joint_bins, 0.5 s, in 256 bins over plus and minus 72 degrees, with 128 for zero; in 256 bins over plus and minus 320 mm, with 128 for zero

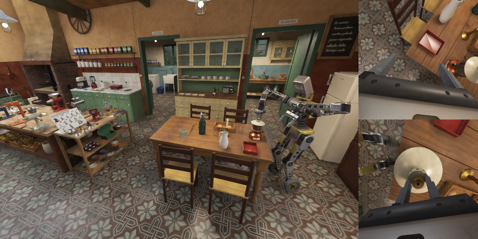R joints 115 12 -120 78 -60 74 133, 496 -49 286, 0 0 -100, 98 20 0, 38. L joints -15 119 26 118 97 -59 43, 457 320 397, 53 0 -85, -1 -100 0, 110. Torso joints 458. Base. Camera 1535 1621 1084, -2 -91 -41, -100 4 -3

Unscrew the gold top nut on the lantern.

129 127 126 128 130 127 150 88 128 128 128 128 128 128 128 255 128 128 128 128
